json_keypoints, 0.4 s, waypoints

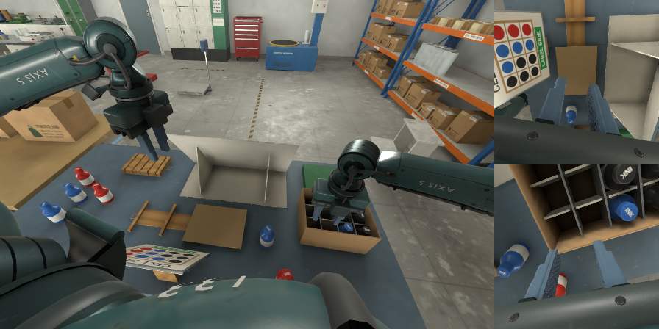R 431 -61 148, 0 0 -100, 15 -99 0, 42. L 330 348 325, 0 0 -100, 100 0 0, 27. Base. Head 23 43. Camera 106 32 587, 67 28 -68, 39 -92 0
{"right": {"points": [430.7, -61.5, 268.1, 426.0, -30.7, 148.1, 435.1, -91.9, 148.0]}, "left": {"points": [329.8, 347.2, 444.5, 353.8, 347.7, 324.6, 306.9, 347.7, 324.4]}, "base": [0.0, 0.0, 0.000], "head": [0.399, 0.749]}

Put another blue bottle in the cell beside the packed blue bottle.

{"right": {"points": [372.2, 78.0, 271.8, 372.6, 109.7, 152.0, 371.8, 47.8, 151.6]}, "left": {"points": [329.7, 347.3, 444.4, 353.7, 347.7, 324.5, 306.8, 347.8, 324.3]}, "base": [-0.1, 0.0, 0.000]}
